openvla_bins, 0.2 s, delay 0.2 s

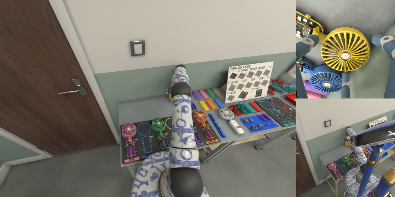R 229 -28 975, 2 69 73, -20 -71 67, 107, tips 0 -62 146, 53 31 147, -53 30 146. Base. Camera 730, 0 -69 -73

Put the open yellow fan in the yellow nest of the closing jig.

128 128 128 128 128 128 182 128 132 128 126 127 128 131 126 128 128 128 128
